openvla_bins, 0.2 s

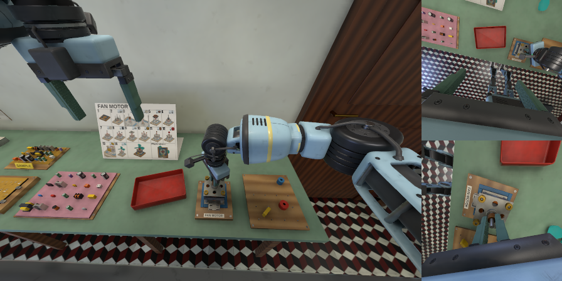R 15 153 538, 1 74 67, -47 -59 66, 16. L -201 -53 274, 0 74 67, 100 2 -2, 110. Base. Head 2 42. Camera 608, 0 -74 -67

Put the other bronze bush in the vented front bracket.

128 129 129 128 128 128 26 128 128 128 128 128 128 255 128 128 128 128 128
